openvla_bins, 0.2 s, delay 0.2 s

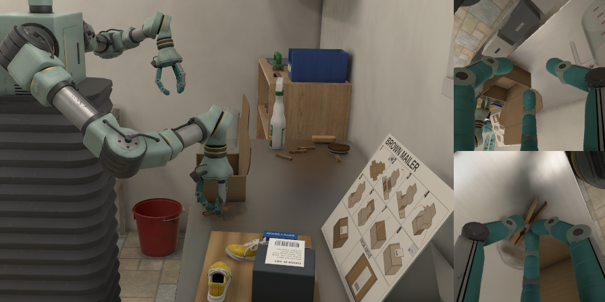R -33 154 1447, -2 96 29, -44 -27 86, 8, tips 0 -16 147, 8 7 144, -6 7 145. L -183 -221 1909, 22 97 5, 30 -11 95, 46, tips 0 31 147, 27 -15 146, -27 -16 147. Base. Camera 1487, 2 -95 -30

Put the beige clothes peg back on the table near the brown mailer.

128 128 128 128 128 128 0 128 128 128 128 128 128 128 128 128 128 128 128 128 128 128 82 128 128 128 128 128 128 128 128 128 128 128 128
